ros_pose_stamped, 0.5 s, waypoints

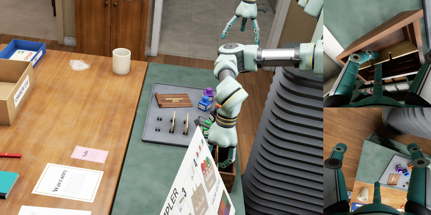R 380 -174 1021, 0 0 -100, 0 100 0, 142, tips 0 -82 147, 71 41 147, -71 41 147. L 369 482 850, -2 12 -99, 13 -98 -12, 68, tips 0 112 126, 7 0 143, -7 0 143. Base. Camera 394 1377 1635, 15 -81 -56, -96 -25 10
right_pose: {position: {x: 0.3796, y: -0.1740, z: 1.0206}, orientation: {x: -0.001, y: -1.000, z: 0.000, w: 0.001}}
right_gripper: {position: 0.1421}
right_thumb: {thumb_x: 0.0000, thumb_y: -0.0818, thumb_z: 0.1467}
right_index: {index_x: 0.0707, index_y: 0.0408, index_z: 0.1467}
right_middle: {middle_x: -0.0707, middle_y: 0.0408, middle_z: 0.1467}
left_pose: {position: {x: 0.3693, y: 0.4825, z: 0.8503}, orientation: {x: -0.996, y: -0.066, z: 0.006, w: 0.062}}
left_gripper: {position: 0.0676}
left_thumb: {thumb_x: 0.0000, thumb_y: 0.1116, thumb_z: 0.1262}
left_index: {index_x: 0.0069, index_y: 0.0002, index_z: 0.1426}
left_middle: {middle_x: -0.0069, middle_y: 0.0001, middle_z: 0.1426}
base: {forward: 0.0000, left: 0.0000, turn_left: 0.000}

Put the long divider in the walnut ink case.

right_pose: {position: {x: 0.3796, y: -0.1741, z: 1.0206}, orientation: {x: -0.001, y: -1.000, z: -0.001, w: 0.001}}
left_pose: {position: {x: 0.3694, y: 0.4819, z: 0.8482}, orientation: {x: -0.996, y: -0.066, z: 0.005, w: 0.062}}
left_gripper: {position: 0.0594}
left_thumb: {thumb_x: 0.0000, thumb_y: 0.1113, thumb_z: 0.1267}
left_index: {index_x: 0.0054, index_y: -0.0018, index_z: 0.1400}
left_middle: {middle_x: -0.0054, middle_y: -0.0019, middle_z: 0.1401}
base: {forward: -0.0001, left: -0.0001, turn_left: 0.000}
